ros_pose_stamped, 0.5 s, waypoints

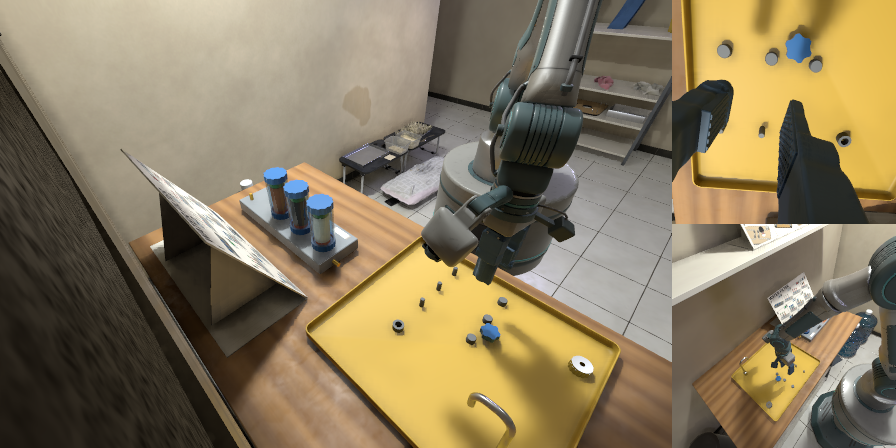R 428 184 132, 6 1 -100, 100 -8 6, 41. Base. Camera 857 328 569, -47 -61 -64, -77 63 -4
pose: {position: {x: 0.4277, y: 0.1838, z: 0.1317}, orientation: {x: 0.733, y: 0.680, z: 0.023, w: 0.016}}
gripper: {position: 0.0410}
base: {forward: 0.0000, left: 0.0000, turn_left: 0.000}

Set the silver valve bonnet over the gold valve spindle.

pose: {position: {x: 0.4052, y: 0.3499, z: 0.0807}, orientation: {x: 0.652, y: 0.757, z: 0.035, w: 0.010}}
